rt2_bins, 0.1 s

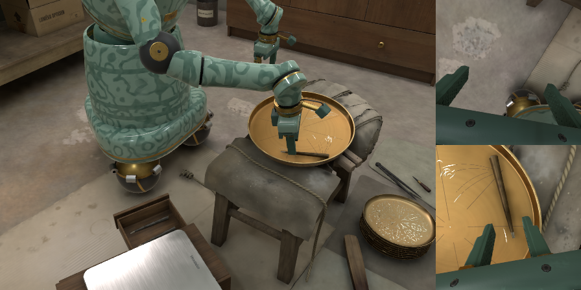R 621 -91 380, 12 21 -97, 32 -93 -17, 40. L 346 296 351, 0 0 -100, 0 -100 0, 110. Camera 874 -867 991, -42 67 -61, 84 54 0

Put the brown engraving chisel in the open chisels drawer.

0 128 128 127 128 128 128 161 128 128 128 128 128 128 0
